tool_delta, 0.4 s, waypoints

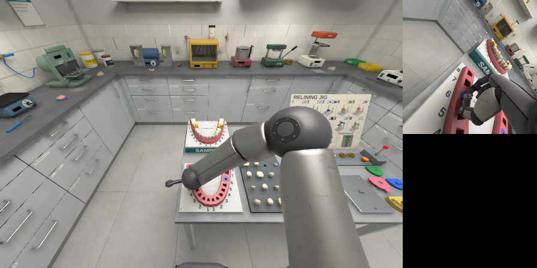R -32 552 312, -1 100 0, 8 0 100, 4, tips 15 26 90, 15 48 91, 5 38 53, -9 36 47. Base. Camera 567, 0 67 74, 100 0 0

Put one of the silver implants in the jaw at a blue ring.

R499495500499500619496t501507497i501493497m500500500r500500500
